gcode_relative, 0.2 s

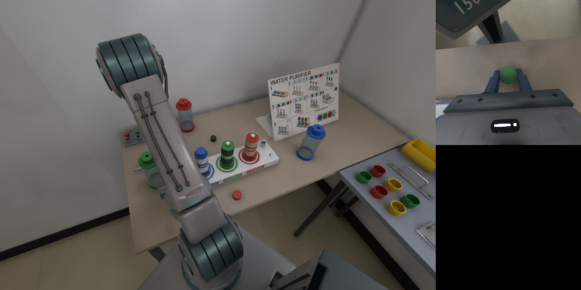R 278 -81 882, -41 24 -88, 50 87 0, 36. Base. Head -52 49. Camera -27 88 1610, 40 -52 -76, -79 -61 0

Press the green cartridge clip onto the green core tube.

G91 G1 X-6.1 Y-11.7 Z38.3 A0.0 B0.0 C0.0 S26.4
